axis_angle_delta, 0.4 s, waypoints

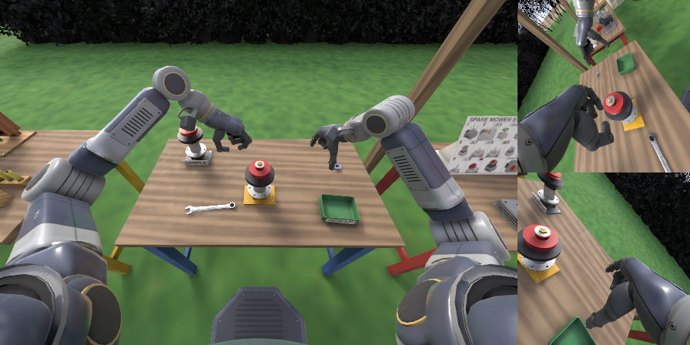R 528 -210 1067, 0 0 -100, 94 34 0, 70, tips 15 -11 123, 16 104 124, 6 43 74, -10 40 66, -22 39 60. L 513 79 1098, -1 0 -100, -22 98 0, 13, tips 17 -27 106, 18 -67 108, 6 -43 74, -10 -40 67, -21 -39 59. Base. Head 0 50. Camera 111 0 1473, 64 0 -77, 0 -100 0

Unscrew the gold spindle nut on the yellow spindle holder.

right position: 0.0 0.0 0.0; gripper: 7.0; thumb: 0.0 -0.1 0.0; index: 0.0 0.0 0.0; middle: 0.0 0.0 0.0; ring: 0.0 0.0 0.0; little: 0.0 -0.1 0.1
left position: 2.6 -8.0 -4.0; rotation: 0.00 -0.01 -1.00 16.9; gripper: 1.4; thumb: 0.0 0.0 0.0; index: 0.0 0.0 0.0; middle: 0.0 0.0 0.0; ring: 0.0 0.0 -0.1; little: 0.0 0.0 0.0
base: 0.0 0.0 0.0
